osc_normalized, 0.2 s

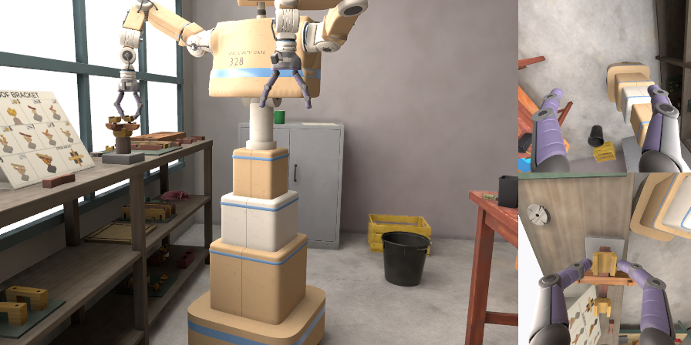R 253 -480 1005, 1 -1 -100, -23 97 -1, 38, tips 0 -27 145, 0 27 146. L 411 273 1066, 0 0 -100, 0 -100 0, 126, tips 0 75 146, 0 -74 147. Base. Camera 1616 779 1078, -89 -43 -17, -44 90 1

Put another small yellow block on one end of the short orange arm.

[-0.002, 0.001, 0.076, 0.000, 0.000, 0.000, 0.36, 0.000, 0.000, 0.000, 0.000, 0.006, 0.006, 0.000, 0.000, 0.000, 0.000, 0.000, 0.000, -1.00, 0.000, 0.000, 0.000, 0.000, 0.000, 0.000, 0.000, 0.000, 0.000]
